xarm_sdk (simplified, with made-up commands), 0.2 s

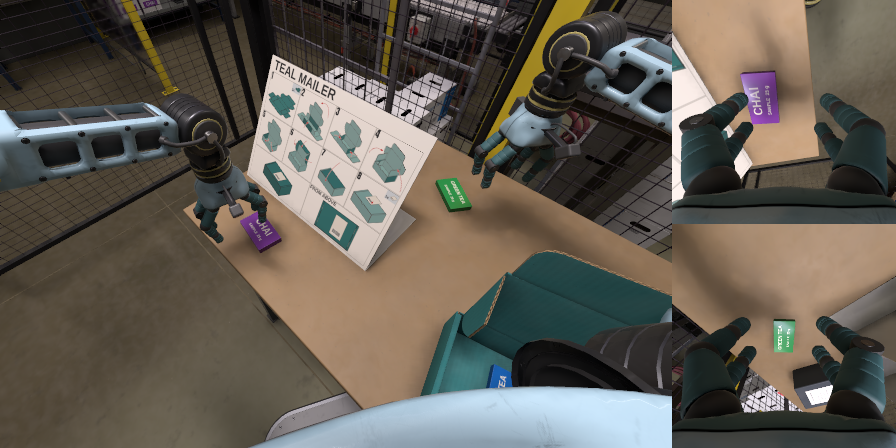R 421 -439 175, -1 1 -100, 9 100 1, 68, tips 19 -42 131, 19 42 132, -19 42 132, -19 -41 132. L 508 73 99, -1 1 -100, -28 96 1, 74, tips 19 45 131, 19 -45 131, -19 -45 131, -19 45 131. Base. Camera 124 -22 566, 56 -16 -81, -28 -96 0
right.set_servo_cartesian([421.1, -438.9, 175.4, 179.4, -0.9, 174.7])
right.set_gripper_position(516)
right.move_thumb(18.6, -42.4, 131.3)
right.move_index(18.6, 41.5, 131.9)
right.move_middle(-18.6, 41.5, 131.7)
right.move_ring(-18.6, -41.4, 131.6)
left.set_servo_cartesian([508.0, 73.4, 99.1, 179.3, -0.6, -163.6])
left.set_gripper_position(562)
left.move_thumb(18.5, 45.1, 131.1)
left.move_index(18.6, -44.9, 131.1)
left.move_middle(-18.6, -44.8, 131.1)
left.move_ring(-18.6, 44.6, 131.1)
base.move(0.0, 0.0, 0.0)

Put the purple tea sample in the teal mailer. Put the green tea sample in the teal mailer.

right.set_servo_cartesian([438.1, -490.7, 131.2, 180.0, 0.0, 173.2])
right.set_gripper_position(563)
right.move_thumb(18.6, -44.7, 131.2)
right.move_index(18.6, 45.2, 131.7)
right.move_middle(-18.6, 45.2, 131.4)
right.move_ring(-18.6, -45.4, 131.4)
left.set_servo_cartesian([537.9, 40.8, 87.4, 180.2, -0.1, -160.6])
left.set_gripper_position(566)
left.move_thumb(18.5, 45.4, 131.1)
left.move_index(18.6, -45.3, 131.1)
left.move_middle(-18.6, -45.2, 131.1)
left.move_ring(-18.6, 44.8, 131.1)
